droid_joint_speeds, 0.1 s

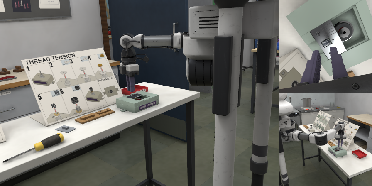R joints 72 96 -87 101 -84 92 144, 717 -185 931, 1 0 -100, -91 41 -1, 19. Torso joints 619. Camera -114 725 1259, 63 -73 -28, -77 -63 -7

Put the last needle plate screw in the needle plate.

[-0.23, 0.01, 0.02, 0.09, -0.03, 0.04, -1.38, 0.82, 0.000]
